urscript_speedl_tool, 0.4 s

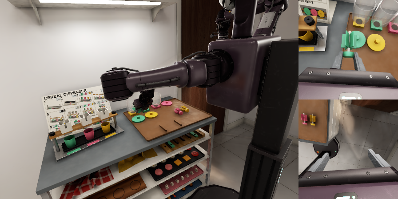R 538 144 1183, 0 100 0, 73 0 68, 110. L -97 412 882, -34 77 54, 85 0 53, 29. Base. Camera 1355, -3 36 93, 100 8 0

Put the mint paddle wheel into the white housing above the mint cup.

speedl(in_tool([-0.001, 0.005, 0.002, 0.00, 0.00, 0.00]), a=5) # right
rq_move(0) # right
speedl(in_tool([0.051, -0.021, -0.059, 0.00, 0.00, 0.00]), a=5) # left
rq_move(207) # left
set_base([0.000, 0.000, 0.000])
